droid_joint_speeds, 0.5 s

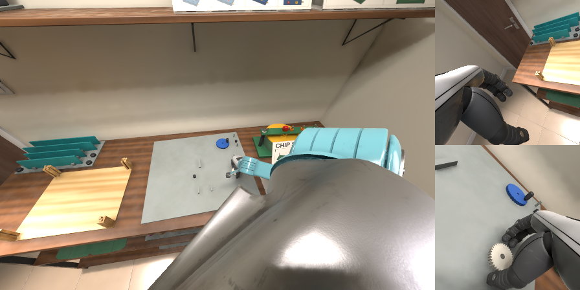R joints -28 35 0 106 -3 -54 67, 284 -447 26, 0 0 -100, 75 -66 0, 56, tips 15 11 125, 24 82 126, 6 82 125. L joints 47 71 -14 122 65 -102 45, 411 401 464, 0 0 -100, -97 -26 0, 60, tips 15 -9 125, 23 -84 126, 7 -85 126. Torso joints 498. Base. Head -49 48. Camera 74 -59 704, 45 -51 -74, -75 -66 0

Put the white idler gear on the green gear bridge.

[0.00, 0.00, 0.00, -0.01, 0.00, 0.01, 0.00, 0.66, 0.000, 0.012, 0.000, 0.000, -0.019, 0.000, 0.000, -0.018, -0.001, 0.00, 0.00, 0.00, 0.00, 0.00, 0.00, 0.00, 0.37, 0.000, 0.000, 0.000, 0.000, 0.000, 0.000, 0.000, 0.000, 0.000, 0.000, 0.000, 0.000, 0.000, 0.00, 0.00]
